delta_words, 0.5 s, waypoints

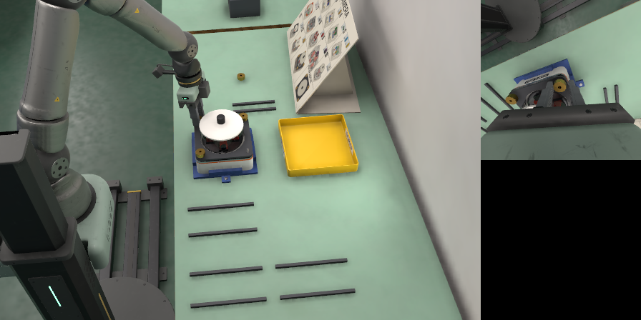R -144 1026 1103, 10 99 -9, 20 7 98, 30. Base. Camera 1912, -2 74 68, 100 3 0

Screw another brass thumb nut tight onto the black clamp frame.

R down 2 tipaway 3 ccw 36 tipleft 7 close 30 B500500500
